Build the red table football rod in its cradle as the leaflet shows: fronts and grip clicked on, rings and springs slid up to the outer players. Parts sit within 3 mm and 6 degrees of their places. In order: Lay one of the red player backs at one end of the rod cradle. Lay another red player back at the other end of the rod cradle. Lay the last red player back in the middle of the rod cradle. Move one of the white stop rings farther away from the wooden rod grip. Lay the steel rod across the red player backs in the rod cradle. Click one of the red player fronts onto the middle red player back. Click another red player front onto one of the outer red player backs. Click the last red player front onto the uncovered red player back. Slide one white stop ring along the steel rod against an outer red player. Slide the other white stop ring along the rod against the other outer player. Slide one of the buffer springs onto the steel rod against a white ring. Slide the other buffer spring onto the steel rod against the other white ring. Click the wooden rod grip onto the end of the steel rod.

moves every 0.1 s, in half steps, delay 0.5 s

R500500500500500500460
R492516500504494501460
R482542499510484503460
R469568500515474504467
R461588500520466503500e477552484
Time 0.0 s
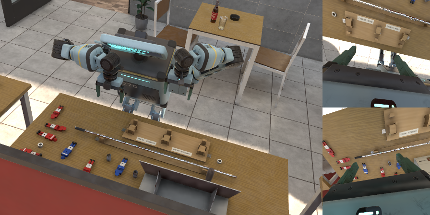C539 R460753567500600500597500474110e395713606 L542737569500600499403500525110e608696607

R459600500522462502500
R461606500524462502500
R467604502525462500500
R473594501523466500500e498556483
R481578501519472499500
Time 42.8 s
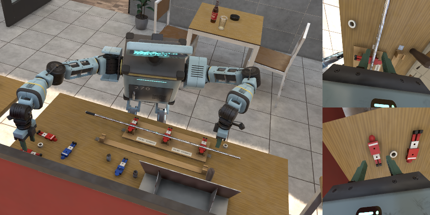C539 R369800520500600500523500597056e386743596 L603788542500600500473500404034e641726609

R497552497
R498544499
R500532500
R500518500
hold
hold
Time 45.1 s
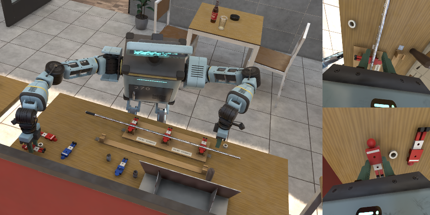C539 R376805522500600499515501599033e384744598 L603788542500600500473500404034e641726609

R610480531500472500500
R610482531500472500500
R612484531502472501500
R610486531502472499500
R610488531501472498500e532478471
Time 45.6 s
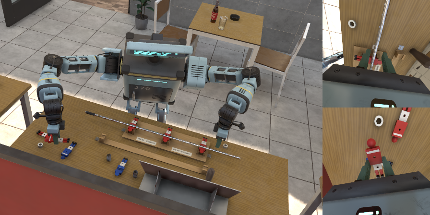C539 R404796530500600499488501599033e381737604 L603788542500600500473500404034e641726609

R610490531500472500500e539472469
R610490531500472500500e547476463
R610492531501472498500e549480463
R610496531501472498500
R610496531500472500500
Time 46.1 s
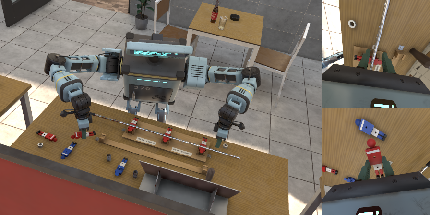C539 R435791538500600500462500593033e386732600 L603788542500600500473500404034e641726609

R610496531500474500500
R610496531500474500500
R610498531500472500500e579484465
R610500531501472498500e585486468
R610502531501472498500
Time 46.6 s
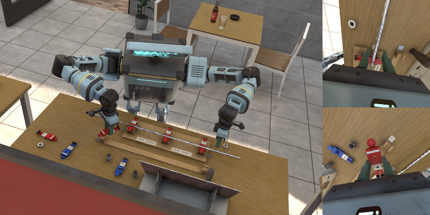C539 R469789547500600500437500578033e402725587 L603788542500600500473500404034e641726609

R610504531500472500500
R610504531498472499500
R610506531499472498500
R606510530501474498500
R598512528500476500500
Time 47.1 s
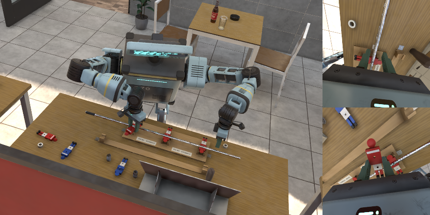C539 R496789555500600500420500560033e420722579 L603788542500600500473500404034e641726609

R585512524500478500500
R565510519498482499500
R543508511499490498500
R521504506501496498500
hold
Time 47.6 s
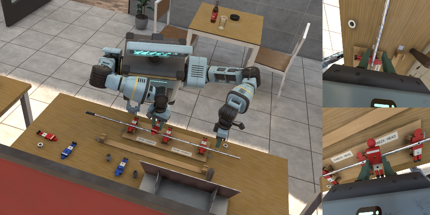C539 R526791563500600500407500538033e447723573 L603788542500600500473500404034e641726609

R500500500
hold
R500504500
R501516496502500501500
R502528494
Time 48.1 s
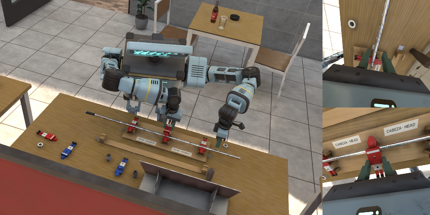C539 R540793567500600500404500527033e463726573 L603788542500600500473500404034e641726609

R502530494502500499500
R501524498
R498514499
hold
R500500500
hold
